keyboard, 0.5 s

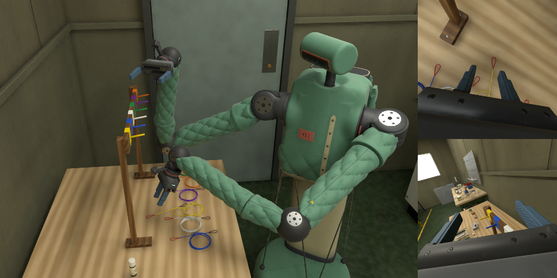R -228 471 1277, -34 7 -94, -94 0 34, 110. L -209 962 1195, -43 88 -18, -37 1 93, 45. Camera 1842, 0 49 87, 100 0 0

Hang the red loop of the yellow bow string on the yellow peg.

L> a14 f58 w11
